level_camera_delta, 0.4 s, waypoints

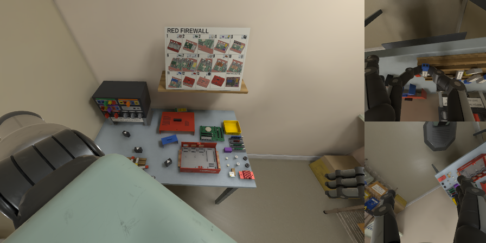R 410 328 46, 0 100 0, -83 0 56, 126, tips 0 -75 145, 23 74 147, 0 74 147, -23 74 147. L -252 764 243, 14 87 48, -96 0 29, 11, tips 0 15 145, 23 -95 135, 0 -13 146, -23 -94 136. Base. Camera 1657, 0 76 65, 100 0 0

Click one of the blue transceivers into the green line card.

R500500500500500500500 L481448522500498500489t500496499i500508505m500506498r500505504 B500500500
